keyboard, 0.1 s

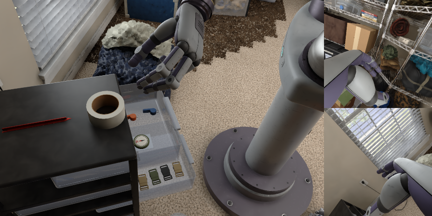R 40 411 884, -73 35 -58, -58 13 81, 106, tips 16 -12 136, 28 115 137, 6 116 138, -18 116 134. L -22 322 368, -75 58 -32, -34 7 94, 54, tips 17 -16 137, 26 -88 138, 6 -86 138, -11 -31 88. Camera 1244, 3 75 66, 100 -5 0

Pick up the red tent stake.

R> d3 f5 w13 e1 l1 L> a14 f14 w11 e1 l2 x13 thumb 0 -2 0 index 1 -3 0 middle 0 -2 0
